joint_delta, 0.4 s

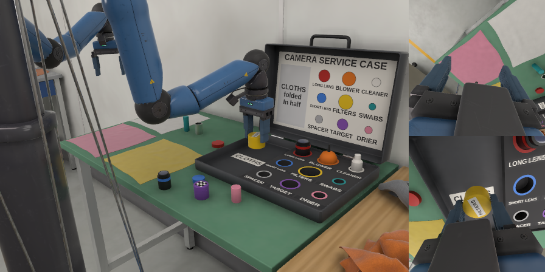R joints 60 1 109 1 -109 -16, 261 -520 85, 1 0 -100, -69 -72 -1, 51. L joints -18 42 74 0 -115 18, 623 38 231, 0 0 -100, 0 -100 0, 94. Torso joints 736. Base. Camera -799 -476 498, 93 10 -36, 9 -99 -6

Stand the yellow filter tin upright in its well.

R624547441496512375490 B500500500
